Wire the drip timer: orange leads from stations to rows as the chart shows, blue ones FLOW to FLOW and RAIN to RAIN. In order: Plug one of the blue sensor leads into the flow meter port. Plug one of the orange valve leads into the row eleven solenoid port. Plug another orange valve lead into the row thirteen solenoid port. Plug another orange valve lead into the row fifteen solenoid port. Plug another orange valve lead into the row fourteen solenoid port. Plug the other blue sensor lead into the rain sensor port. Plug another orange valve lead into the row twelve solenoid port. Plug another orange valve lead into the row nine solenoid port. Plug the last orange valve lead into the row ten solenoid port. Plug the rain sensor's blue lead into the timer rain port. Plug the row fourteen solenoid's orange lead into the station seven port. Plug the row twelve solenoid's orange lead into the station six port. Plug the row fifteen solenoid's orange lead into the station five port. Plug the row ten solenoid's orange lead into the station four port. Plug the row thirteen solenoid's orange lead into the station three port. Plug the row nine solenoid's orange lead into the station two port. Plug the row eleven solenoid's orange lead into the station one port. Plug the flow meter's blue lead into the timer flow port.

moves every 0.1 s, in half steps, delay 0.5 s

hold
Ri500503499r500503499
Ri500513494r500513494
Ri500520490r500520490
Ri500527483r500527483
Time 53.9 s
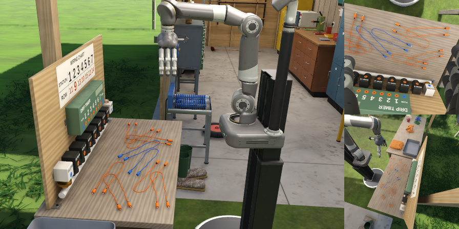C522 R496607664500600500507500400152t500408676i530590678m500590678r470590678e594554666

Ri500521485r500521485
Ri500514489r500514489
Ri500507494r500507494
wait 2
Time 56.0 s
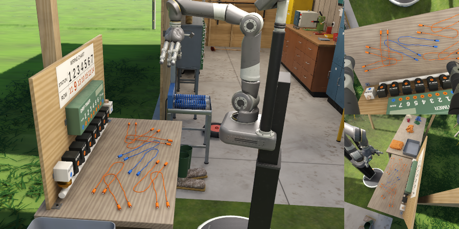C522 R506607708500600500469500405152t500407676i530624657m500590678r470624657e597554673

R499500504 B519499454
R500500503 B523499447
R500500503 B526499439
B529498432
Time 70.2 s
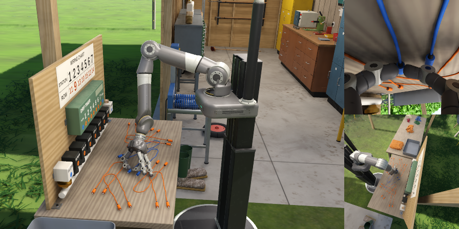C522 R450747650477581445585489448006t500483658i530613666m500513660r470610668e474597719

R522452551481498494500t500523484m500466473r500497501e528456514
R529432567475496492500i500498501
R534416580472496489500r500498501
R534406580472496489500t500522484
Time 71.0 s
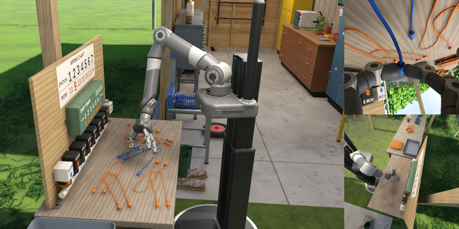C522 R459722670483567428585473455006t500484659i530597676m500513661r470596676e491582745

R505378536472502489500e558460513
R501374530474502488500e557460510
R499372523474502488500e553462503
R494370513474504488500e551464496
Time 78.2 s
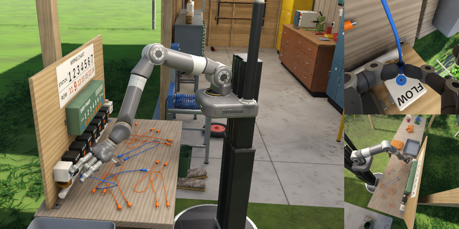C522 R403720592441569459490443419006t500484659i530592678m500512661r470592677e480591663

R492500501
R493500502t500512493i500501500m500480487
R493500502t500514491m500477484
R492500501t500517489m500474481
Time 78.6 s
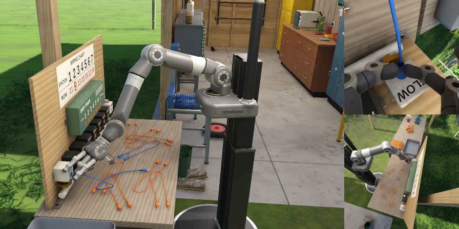C522 R396719593442570459488442419006t500484659i530594676m500512661r470594677e479593665

R490498502t500519487m500471478
R490498502t500521486m500468475
R487498502t500522484m500466472
R486498501
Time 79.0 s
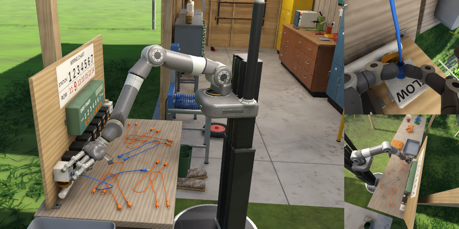C522 R395719593442570459488442419006t500483659i530594676m500512661r470594677e479593664

R487498502
hold
hold
R494500500t500513492m500479487
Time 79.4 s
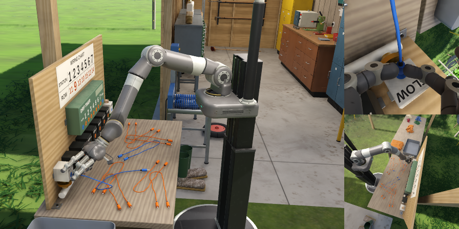C522 R395720592442570459488443419006t500484659i530595676m500512661r470594677e479594664

R497500500t500501499m500497499
Rt500499500m500501500
Rt500497500m500503500
Rt500496500m500504500
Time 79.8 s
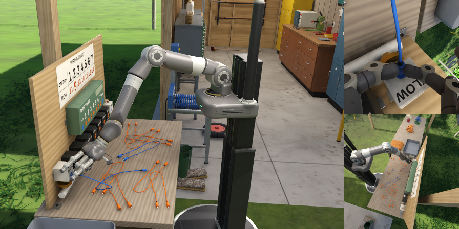C522 R394720592442570459488443419006t500483659i530595676m500512661r470594677e479594665

Rt500495500m500505500
R510502498500498506500t500498500i500515492r500515492
R517504496501496508500t500500499i500517491r500517491
R517510493501496508500i500520488m500500499r500517490
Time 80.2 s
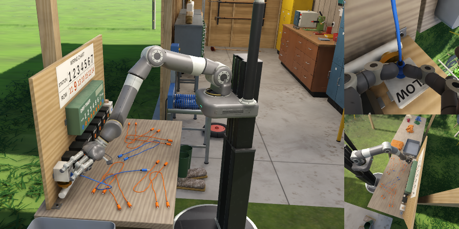C522 R394720593441570459488442419006t500483659i530595676m500512661r470594677e479594664

R512512492502496507500t500501499i500516489r500516489
R507510492i500512491r500513490
Ri500507494r500509492
R499500502499500502500r500504496
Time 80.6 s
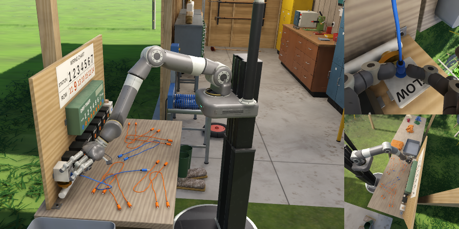C522 R394720592441569459490442419015t500479659i530598675m500517661r470598675e479594665

Ri500503497r500505496
Rr500505496
R501498498t500504500i500503497m500496500
Rt500505500m500495500
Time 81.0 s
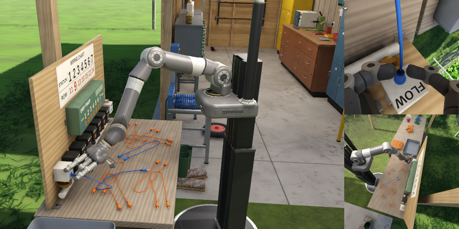C522 R397722591439566458495443418014t500480658i530621661m500517660r470620661e479596664

Rt500505500
Rt500504500m500495500
Rt500504500m500495500
Rt500499500m500499500
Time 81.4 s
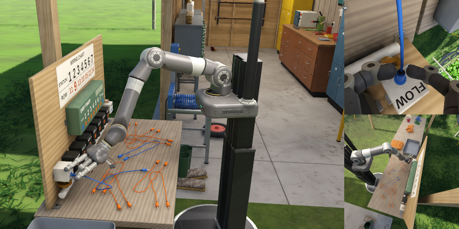C522 R397722591438566457495442418014t500480658i530622660m500517660r470624657e478596664

Rt500508495i500501499m500487492r500499500
Rt500516489i500498502m500475482r500496503
Rt500522485i500494504m500467474r500493506
Ri500493506r500493505
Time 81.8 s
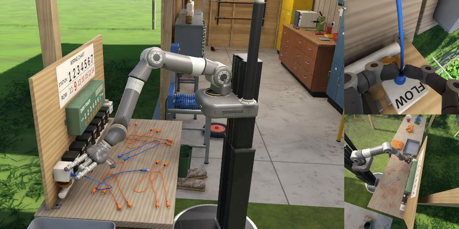C522 R397722591438566457495442419005t500485658i530621660m500512660r470623658e478596664

Rt500521486i500492506r500495504
R493496505i500492505r500495503
R486494504i500493505r500494504
R479492506i500494504
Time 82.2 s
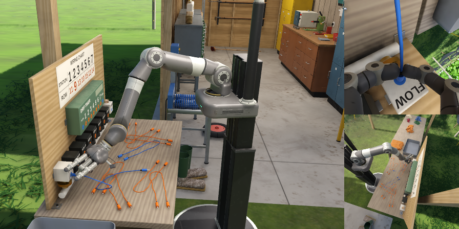C522 R397722591438566457495442419001t500486658i530620661m500510660r470619662e478596664

R472492508i500494503r500494503
R467490508i500498501m500468476
R464488508i500498501r500496502
R465490510i500496502r500494503
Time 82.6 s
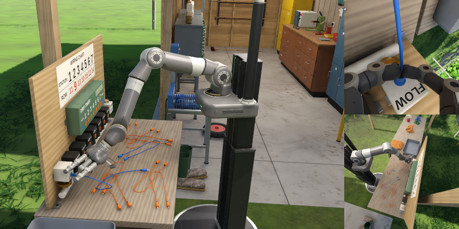C522 R397722591439566457495442418000t500487657i530609669m500509659r470610669e478597664

hold
hold
R483494504500500500500m500469477r500497501
R496498502t500513492i500506497m500478485r500505497
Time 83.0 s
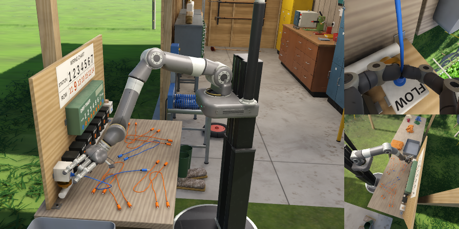C522 R395722591439567457495442418000t500487657i530604672m500509659r470603672e478597664

R497498500t500500498i500515490m500496496r500517490
R497498500t500490502i500516490m500510501r500521487
Rt500489502i500515489m500513502r500519487
R497498500t500489502i500513490m500513502r500513490
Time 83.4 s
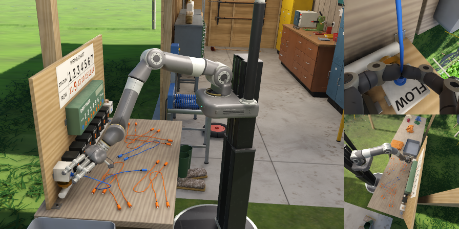C522 R395722591439567457495442418000t500487656i530600674m500509658r470598675e478598665

R504496501t500494501i500505495m500506501
R509488505t500498500i500505496m500501500e501486511
R511480512t500501500i500505496e500480518
R514478515
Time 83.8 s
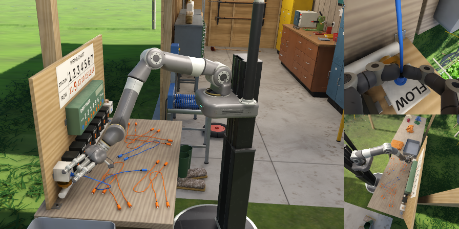C522 R395722591439567457494442418004t500485656i530612667m500511658r470612667e478597664

R521478510m500499500
R530476502
R547466498
R564456497
